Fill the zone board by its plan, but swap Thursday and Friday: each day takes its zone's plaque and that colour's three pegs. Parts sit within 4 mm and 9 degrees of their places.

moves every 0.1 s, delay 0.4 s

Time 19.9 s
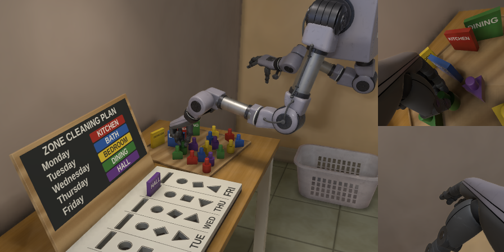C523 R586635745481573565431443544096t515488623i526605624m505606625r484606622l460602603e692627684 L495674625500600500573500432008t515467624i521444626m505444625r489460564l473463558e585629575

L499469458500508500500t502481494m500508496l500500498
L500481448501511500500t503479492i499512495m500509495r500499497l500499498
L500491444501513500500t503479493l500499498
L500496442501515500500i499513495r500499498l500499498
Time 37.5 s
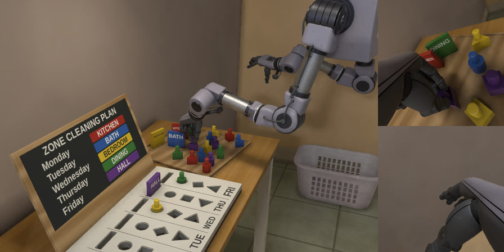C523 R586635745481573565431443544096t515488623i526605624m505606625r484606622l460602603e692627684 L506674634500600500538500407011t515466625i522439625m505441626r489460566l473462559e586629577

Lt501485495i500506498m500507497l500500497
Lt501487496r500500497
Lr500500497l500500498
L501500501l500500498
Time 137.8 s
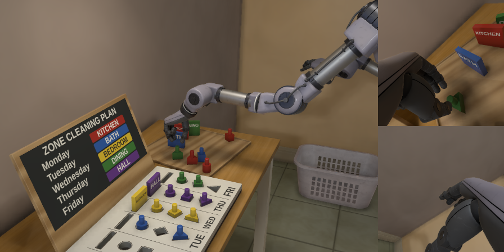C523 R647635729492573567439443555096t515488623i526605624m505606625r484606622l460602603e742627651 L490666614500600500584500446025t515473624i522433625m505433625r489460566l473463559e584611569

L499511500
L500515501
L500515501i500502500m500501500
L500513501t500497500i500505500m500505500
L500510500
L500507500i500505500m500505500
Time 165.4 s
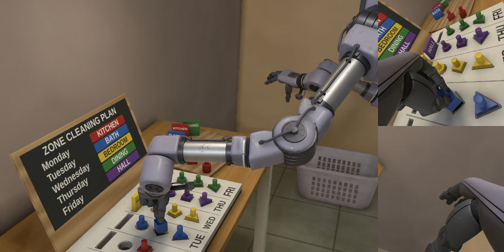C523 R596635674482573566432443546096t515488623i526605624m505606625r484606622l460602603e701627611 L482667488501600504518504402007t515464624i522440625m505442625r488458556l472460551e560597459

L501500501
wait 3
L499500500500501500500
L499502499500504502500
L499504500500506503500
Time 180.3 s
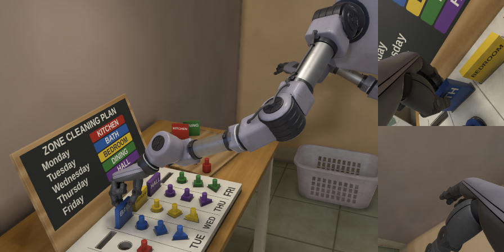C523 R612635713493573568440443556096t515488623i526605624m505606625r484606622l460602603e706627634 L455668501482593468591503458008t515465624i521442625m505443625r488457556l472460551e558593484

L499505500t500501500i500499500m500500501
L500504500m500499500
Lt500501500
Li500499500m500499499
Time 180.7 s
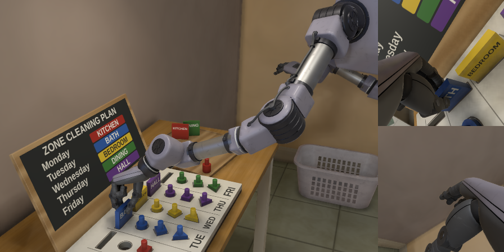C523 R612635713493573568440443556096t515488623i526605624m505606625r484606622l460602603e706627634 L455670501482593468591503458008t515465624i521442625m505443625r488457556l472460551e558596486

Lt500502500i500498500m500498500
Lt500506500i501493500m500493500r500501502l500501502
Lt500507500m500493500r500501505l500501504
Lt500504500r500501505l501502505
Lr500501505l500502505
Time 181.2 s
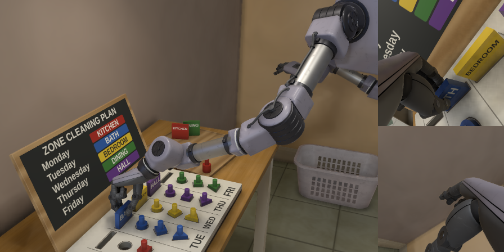C523 R612635713493573568440443556096t515488623i526605624m505606625r484606622l460602603e706627634 L454671501482593468591503458012t515467624i522440625m505441625r488457556l472460551e558597487

L500499500r500501505l500501504
L500493500r500501504l500500503
L501485501r500501503l500500502
L505480512500502500500
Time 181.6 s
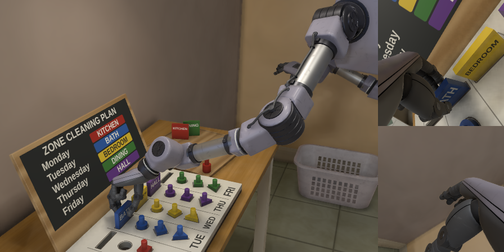C523 R612635713493573568440443556096t515488623i526605624m505606625r484606622l460602603e706627634 L455672501482593468591503458024t515473624i522434625m505434625r488458560l473461554e558597487

L511479526501504499500
L517486541502506499500
L521494548502507498500
L523499553503508498500
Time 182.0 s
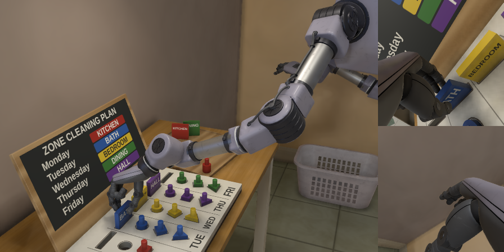C523 R612635713493573568440443556096t515488623i526605624m505606625r484606622l460602603e706627634 L455669501482593468591503458025t515473624i522433625m505433625r489460565l473463559e558594485

L523500554503508498500
L523500554503509498500
L523500554503510497500
L522500553503511497500
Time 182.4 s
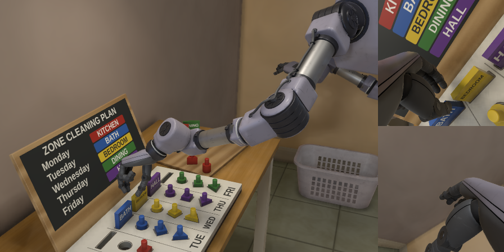C523 R612635712493573568440443556096t515488623i526605624m505606625r484606622l460602603e706627634 L461663516481594471587503451025t515473624i522433625m505433625r489460566l473463559e559590481

L522500553503511497500
L522500553503511496500
L522500553503512496500
L521500552503513496500
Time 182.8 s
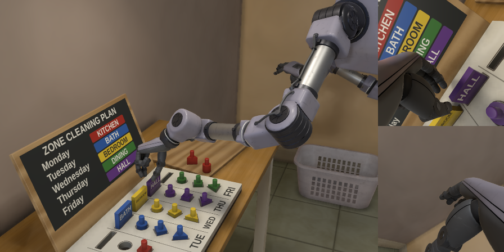C523 R612635713493573568440443556096t515488623i526605624m505606625r484606622l460602603e706627633 L470662539480595477580503440025t515473624i522433625m505433625r489460566l473463559e563600487

L522500552503513496500
L522500554503513495500
L522500554503513495500
L522500553503513495500
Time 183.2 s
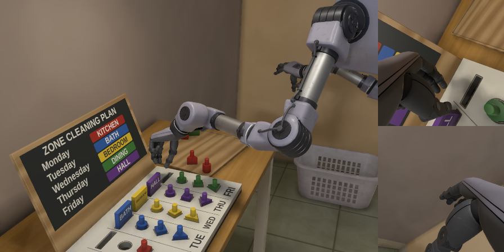C523 R612635713493573568440443556096t515488623i526605624m505606625r484606622l460602603e706627633 L480662562481597484569502428025t515473624i522433625m505433625r489460566l473463559e568613500

L522500553503513495500
L521500552502512496500
L522500554502511496500
L522500554501511496500
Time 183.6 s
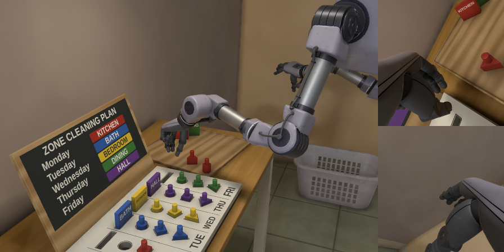C523 R612635713493573568440443556096t515488623i526605624m505606625r484606622l460602603e706627633 L489662584485598492554501416025t515473624i522433625m505433625r489460566l473463559e572623518

L522500554501511496500
L521500553501510496500
L522500552501509496500
L522499554501508496500
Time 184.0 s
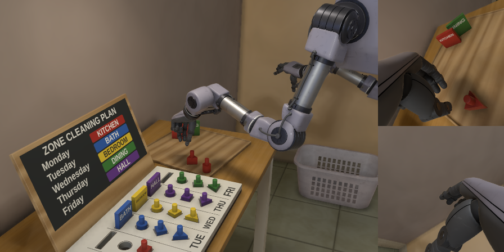C523 R612635713493573568440443556096t515488623i526605624m505606625r484606622l460602603e705627633 L498662607490599497539501408025t515473624i522433625m505433625r489460566l473463559e575628539

L522500553500508497500
L519500548500507498500
L517500541500505498500
L512500529501504498500
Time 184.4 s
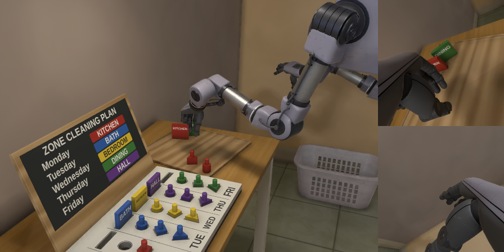C523 R612635712493573568440443556096t515488623i526605624m505606625r484606622l460602603e706627633 L508663629495600499524500403025t515473624i522433625m505433625r489460566l473463559e579627561

L508500519
L503500508500501500500
L501500503
hold
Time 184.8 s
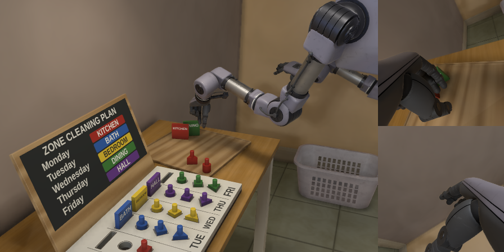C523 R612635713493573568440443556096t515488623i526605624m505606625r484606622l460602603e706627633 L516662650499600499515500401025t515473624i522433625m505433625r489460566l473463559e581621578

hold
hold
B506498502
B516494504
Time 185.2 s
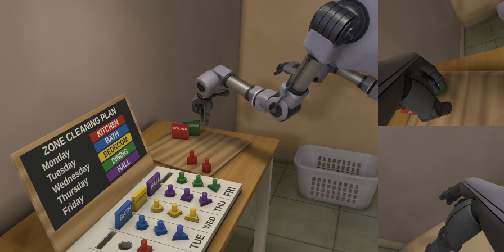C523 R612635713493573568440443556096t515488623i526605624m505606625r484606622l460602603e706627634 L518662655500600500512500401025t515473624i522433625m505433625r489460566l473463559e582619582

B521492506
B516494504
hold
hold
hold
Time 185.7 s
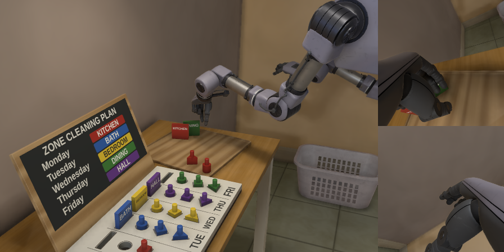C523 R611636714493574567440443556096t515488623i526605624m505606625r484606622l460602603e704627636 L517663656500600500513500401025t515473624i522433625m505433625r489460566l473463559e581619584

hold
hold
hold
hold
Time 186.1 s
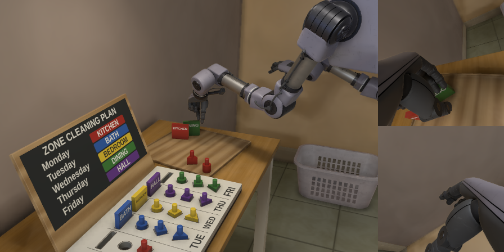C523 R607636718492574567439443555096t515488623i526605624m505606625r484606622l460602603e702627641 L514663660500600500514500401025t515473624i522433625m505433625r489460566l473463559e578619587

hold
L494500505
L488501511
L480500518
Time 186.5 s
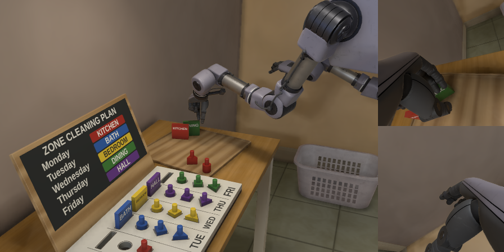C523 R608635718492573567439443555096t515488623i526605624m505606625r484606622l460602603e702627641 L514662660500600500514500401025t515473624i522433625m505433625r489460566l473463559e579619587

L476500522
L479500519
L486500513
L494500506
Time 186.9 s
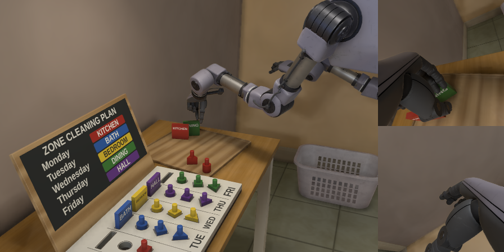C523 R608635718492573567439443555096t515488623i526605624m505606625r484606622l460602603e702627641 L512663662500600500513500401025t515473624i522433625m505433625r489460566l473463559e576617589

hold
hold
hold
hold
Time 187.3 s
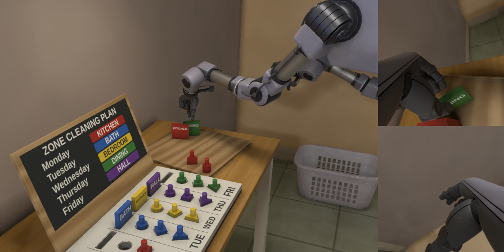C523 R607635718492573568439443555096t515488623i526605624m505606625r484606622l460602603e702627641 L504663669500600499513499401025t515473624i522433625m505433625r489460566l473463559e566610595

L501500501
L501501501
hold
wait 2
L500505501
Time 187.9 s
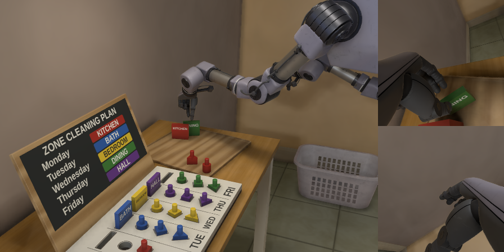C523 R607635718492573567439443555096t515488623i526605624m505606625r484606622l460602603e702627641 L503663670500600500513500401025t515473624i522433625m505433625r489460566l473463559e566609595

L500511501
L500514501501500500500
L500514500t500498500i500502500m500502500
L500512500t500495500i500505500m500505500
L500510500m500505500
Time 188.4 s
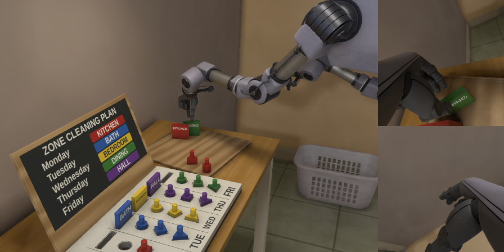C523 R607635718492573567439443555096t515488623i526605624m505606625r484606622l460602603e702627641 L503664670500600500513500401025t515473624i522433625m505433625r489460566l473463559e566609595

L500506500t500495500i500505500m500505500
L500503500t500496500i500505500m500505500
L500502500t500496500i500505500m500505500
Lt500496500i500505500m500506500
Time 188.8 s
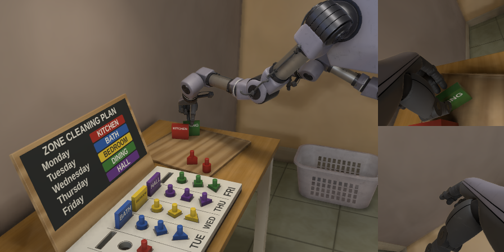C523 R608635718492573567439443555096t515488623i526605624m505606625r484606622l460602603e702627641 L504669671500600501513501401021t515471624i522435625m505435625r489460566l473463559e565609595

Lt501497499i500502499m500502499
Lt501489496i500504498m500504497r500500498l500499499
Lt502481493i499507497m500507496r500500497l500500497
Lt502479493i499509497m500509496
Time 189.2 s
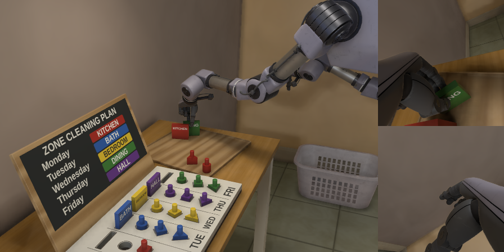C523 R607635718492573567439443555096t515488623i526605624m505606625r484606622l460602603e702627641 L504671671500600501513501401011t515467625i521441626m505441626r489460566l473463559e565608595

L500499500t502481493i499510497r500500497l500500498
L500492500i499510496m500510495r500500497l500500498
L500483500l500500498
L499470500r500500497l500500498
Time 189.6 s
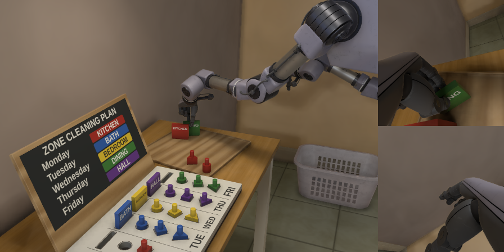C523 R607635718492573567439443555096t515488623i526605624m505606625r484606622l460602603e702627641 L504671671500600501513501401008t515465624i521442625m505442625r489460564l473462558e565608595

L499461499
L499459497r500499497l500499498
L499466493500499499500
L497479482500496499500
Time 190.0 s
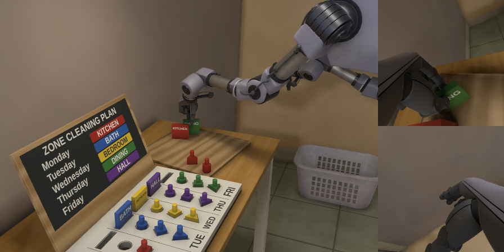C523 R608635718492573567439443555096t515488623i526605624m505606625r484606622l460602603e702627641 L504668670500600501513501401008t514465624i521442625m505442625r489460561l473462555e565609595

L494492469500493500500r500499499l500499498
L491500457500491500500
L489501449500489500500
L488500446500487500500m500509496r500499499l500499499
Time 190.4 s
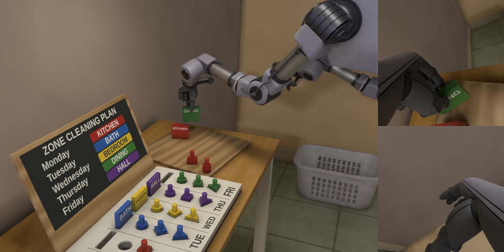C523 R607635718492573567439443555096t515488623i526605624m505606625r484606622l460602603e702627641 L503652669500600501514501401008t515465624i521442625m505442625r488459557l473462553e567610595

L488500444500485500500
L489500445500484500500
L489500447500483500500
L488500446500481500500
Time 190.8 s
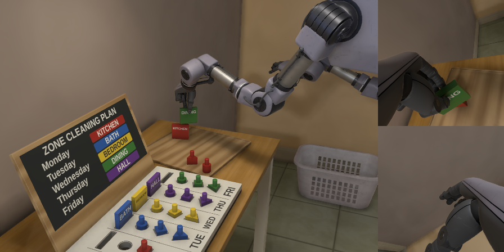C523 R608635718492573567439443555096t515488623i526605624m505606625r484606622l460602603e702627641 L500650653500600501526501404008t515465624i521442625m505442625r488458557l472461551e569618583

L488501447500481500500
L488500445500481500500
L489500446500481500500
L489500445500481501500
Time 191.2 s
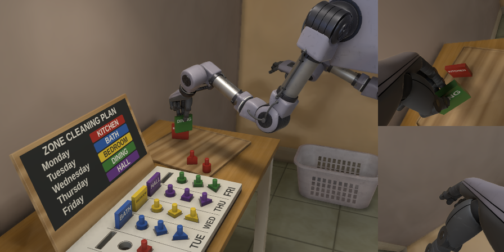C523 R607635718492573567439443555096t515488623i526605624m505606625r484606622l460602603e702627641 L495650629499600502548502412008t514465624i521442625m505442625r488457556l472460550e570625564

L489501446500483501500
L488503445500484500500
L488505446500486500500
L489510447500487501500
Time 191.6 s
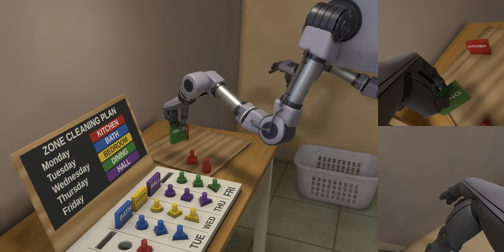C523 R607635718492573567439443555096t515488623i526605624m505606625r484606622l460602603e702627641 L490650607499600502571502429008t514465624i521442625m505442625r488457556l472460550e569627542

L489515449500488501500
L491521458500491500500
L494524471500494500500
L497522485
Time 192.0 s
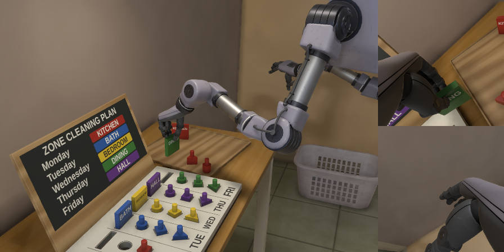C523 R607635718492574567439443555096t515488623i526605624m505606625r484606622l460602603e702627641 L485651584498600502585503447008t514465624i521442625m505442625r488457556l472460550e567620516

L500517494
L500509499
hold
hold
